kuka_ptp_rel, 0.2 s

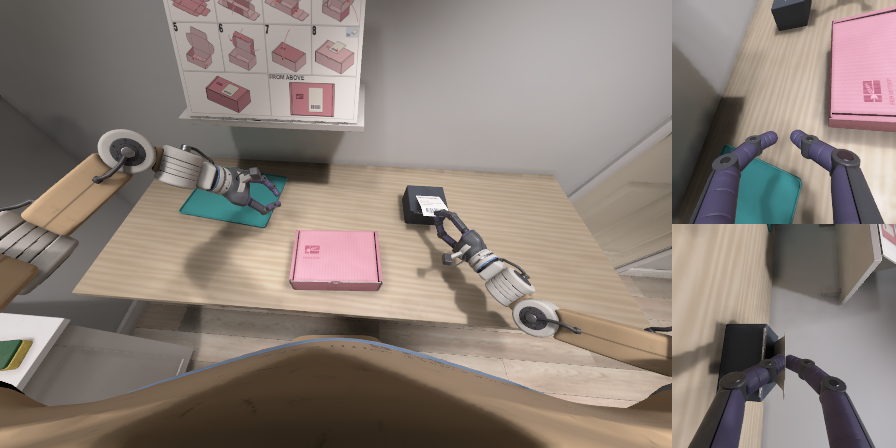R joints 15 53 -73 91 41 5 56, 462 -290 950, 91 40 -13, 14 -1 99, 0, tips 0 -5 145, 0 7 146. L joints 52 38 -47 90 -66 -14 123, 488 167 998, 34 -55 -77, -94 -16 -30, 14, tips 0 16 146, 0 -15 147. Torso joints 614. Base. Head 0 56. Camera 87 0 1471, 56 0 -83, 0 -100 0

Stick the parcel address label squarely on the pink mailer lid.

R: PTP_REL {A1 -1.19, A2 4.26, A3 -2.94, A4 7.82, A5 3.79, A6 -2.67, A7 -2.34}
L: PTP_REL {A1 0.01, A2 0.02, A3 0.02, A4 0.06, A5 -0.03, A6 -0.01, A7 0.05}
L: GRIP(14.3)
